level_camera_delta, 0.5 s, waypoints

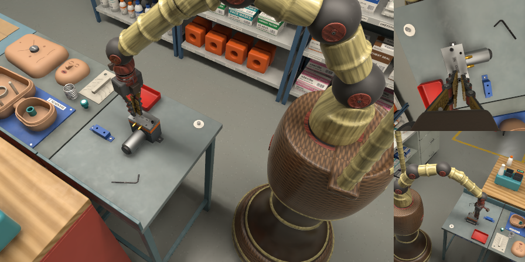R -233 901 743, 0 100 0, -69 0 -72, 8. Base. Camera 1017, 0 81 58, 100 1 0

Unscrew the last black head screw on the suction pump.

R502500501500465500508 B500500500
